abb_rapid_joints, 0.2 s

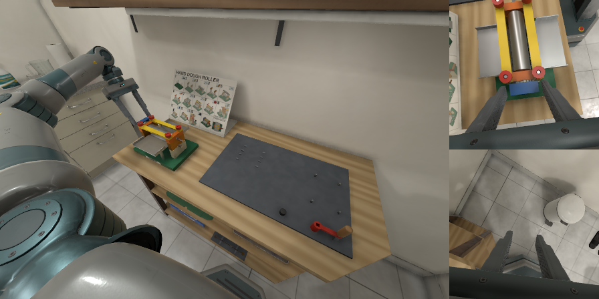R joints 69 86 -52 129 -90 114 -70, 378 -526 166, -4 -24 -97, -94 -33 12, 46. L joints 90 82 -79 66 -72 106 -101, 471 688 156, 0 -39 -92, -100 -1 1, 70. Torso joints 619. Base. Head 29 44. Camera 125 41 548, 63 35 -70, 49 -87 0
T_ROB_R: MoveAbsJ [68.8,86.4,-52.4,129.1,-89.8,114.4,-69.8], vmax, fine, tool0;
T_ROB_R: g_MoveTo 46.5;
T_ROB_L: MoveAbsJ [89.9,82.1,-78.9,65.6,-72.1,105.8,-101.4], vmax, fine, tool0;
T_ROB_L: g_MoveTo 70.1;
Set_torso [618.6];
Set_base [0.0,0.0,0.0];
Set_head [29.0,44.1];

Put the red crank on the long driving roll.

T_ROB_R: MoveAbsJ [68.3,86.7,-52.8,129.4,-91.6,115.1,-67.1], vmax, fine, tool0;
T_ROB_L: MoveAbsJ [90.3,81.8,-78.7,64.8,-72.5,106.5,-101.7], vmax, fine, tool0;
